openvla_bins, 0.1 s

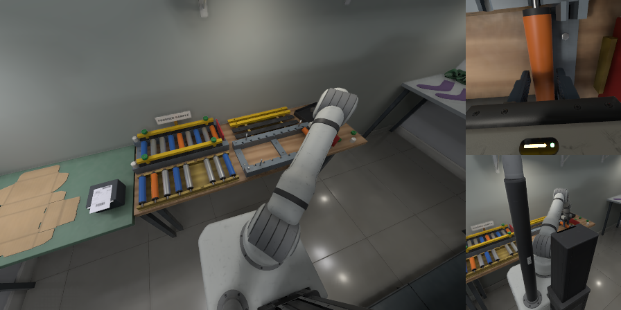R 484 -107 968, 0 61 79, 94 -26 20, 42. Base. Camera 740, 0 -61 -79

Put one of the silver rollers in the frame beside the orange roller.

128 125 124 128 128 128 97 128 128 128
